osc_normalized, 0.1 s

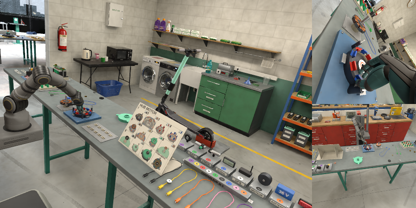R 495 24 54, 22 -5 -97, 55 83 8, 12, tips 13 26 104, 19 52 105, 4 51 105. Base. Camera -276 -1400 773, 70 62 -34, 69 -70 15

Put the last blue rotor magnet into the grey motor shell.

[0.000, 0.000, 0.000, 0.000, 0.000, 0.000, 0.68, 0.000, 0.000, 0.000, 0.000, 0.000, 0.000, 0.000, 0.000, 0.000, 0.000, 0.000, 0.000]
